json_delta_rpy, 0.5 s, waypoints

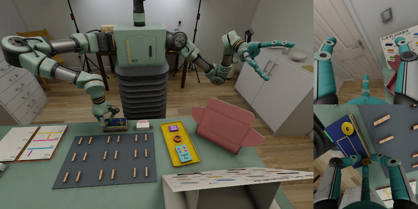R 361 -213 59, 0 0 -100, 54 -84 0, 27, tips 0 -22 146, 19 11 146, -19 10 146. L 438 488 394, 98 17 -7, 17 -98 7, 142, tips 0 82 147, 71 -41 147, -71 -41 147. Base. Camera 914 -15 627, -76 10 -64, 12 99 1

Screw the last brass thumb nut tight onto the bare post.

{"right": {"position": {"x": 0.0, "y": 0.1, "z": 1.9}, "rotation": {"roll": 0.0, "pitch": 0.1, "yaw": 58.7}, "grip": 0.20, "thumb": {"thumb_x": 0.0, "thumb_y": -0.1, "thumb_z": 0.0}, "index": {"index_x": 0.8, "index_y": -0.1, "index_z": 0.0}, "middle": {"middle_x": -0.4, "middle_y": 0.5, "middle_z": 0.5}}, "left": {"position": {"x": -0.1, "y": -0.2, "z": 0.1}}, "base": {"forward": 0.0, "left": 0.1, "turn_left": 0.0}}
